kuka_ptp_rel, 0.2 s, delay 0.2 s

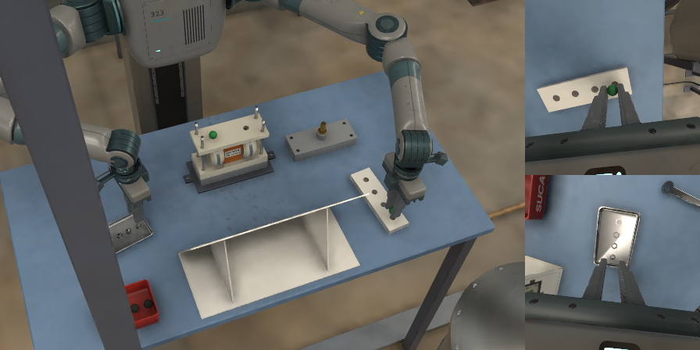R joints 109 49 -111 114 -82 79 -39, 553 -270 953, 0 0 -100, -98 -19 0, 24. L joints 95 34 -101 58 98 -85 -69, 771 352 930, 0 0 -100, 100 -3 0, 20. Torso joints 673. Base. Camera 1532 -394 2420, -53 26 -81, 39 92 3

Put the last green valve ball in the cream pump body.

R: PTP_REL {A1 0.05, A2 0.00, A3 0.03, A4 -0.11, A5 0.11, A6 0.07, A7 -0.12}
L: PTP_REL {A1 3.00, A2 3.12, A3 0.01, A4 10.53, A5 0.97, A6 -1.25, A7 7.31}
L: GRIP(10.4)
SET_torso({t1 -1.0})
